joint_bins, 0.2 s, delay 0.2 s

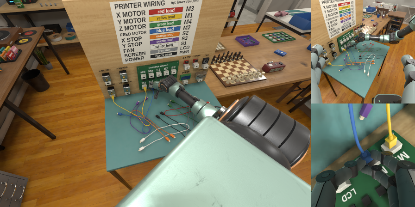R joints 5 35 85 25 -48 -31, 594 -493 87, 67 -17 -73, 66 58 48, 0, tips 0 -4 142, 12 19 148, -12 1 142. L joints -15 146 116 45 66 148, 431 128 555, 0 -96 -29, -100 0 0, 126, tips 0 75 145, 12 -74 147, -12 -74 147. Torso joints 791. Base. Camera 108 -52 747, 45 -42 -78, -68 -73 0

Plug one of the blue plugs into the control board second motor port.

133 126 122 129 129 124 0 128 128 128 128 128 128 128 128 128 127 129 127 129 129 127 255 128 128 128 128 128 128 128 128 128 128 128 128 128
